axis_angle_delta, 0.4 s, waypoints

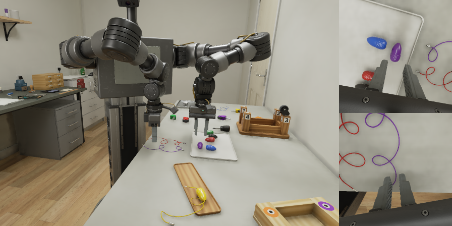R 288 19 54, 0 0 -100, 92 -39 0, 15. L 350 214 75, 0 0 -100, -54 -84 0, 30. Base. Camera 1057 -294 406, -86 43 -28, 44 90 3

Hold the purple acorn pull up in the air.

right position: 0.0 0.1 -4.2; rotation: -0.35 -0.60 0.72 0.7
left position: 0.0 0.0 -5.4; rotation: -0.01 0.00 -1.00 1.0
